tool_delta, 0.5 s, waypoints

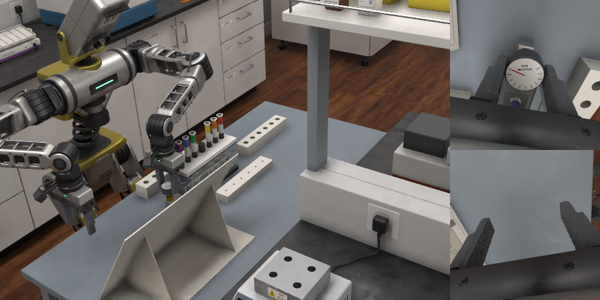R -452 950 1265, 0 100 0, -79 0 61, 80. L -237 988 1474, 0 100 0, -79 0 61, 42. Base. Camera 1071, -3 51 86, 100 7 0

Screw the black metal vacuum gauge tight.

R500500500500500500501 L499499500500500591491 B500500500
